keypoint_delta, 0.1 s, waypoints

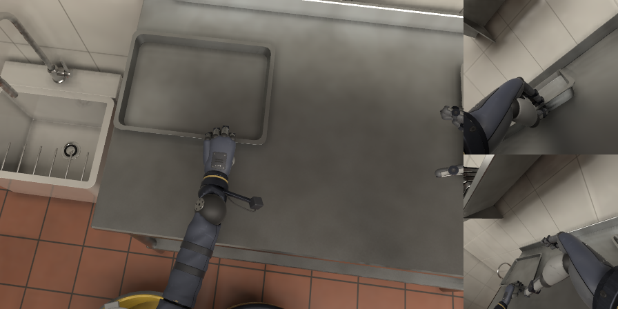R 390 731 267, -93 30 24, 22 -10 97, 96, tips 15 -12 123, 21 106 124, 4 106 125, -13 107 122, -28 104 102. L -3 1042 388, 8 76 65, -11 65 -75, 1, tips 15 -35 123, 20 -51 125, 5 -51 124, -13 -51 123, -29 -51 109. Camera 1916, 0 95 31, 100 0 0

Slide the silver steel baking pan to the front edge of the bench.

R501500499499500501499499501 L521499459503497504502503498t504467484i500518491m499506497r502509496l501503499
